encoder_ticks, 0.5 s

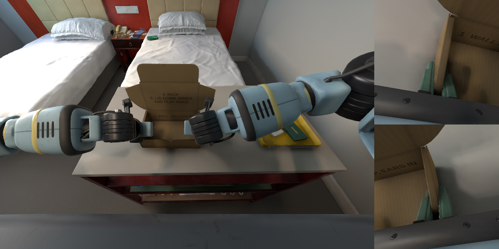R joints 126 19 -113 116 -129 77 -71, 509 -49 855, 58 -1 -81, -3 -100 0, 9. L joints 107 46 -95 125 41 -80 85, 511 171 843, 56 -1 -83, -1 -100 0, 9. Torso joints 377. Base. Head 0 52. Camera 199 0 1273, 62 0 -78, 0 -100 0
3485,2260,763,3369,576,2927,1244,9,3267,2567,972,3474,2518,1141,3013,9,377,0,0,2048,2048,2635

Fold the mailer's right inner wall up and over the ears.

3481,2258,762,3365,578,2927,1248,24,3264,2567,968,3476,2505,1139,3021,6,377,0,0,2048,2050,2634
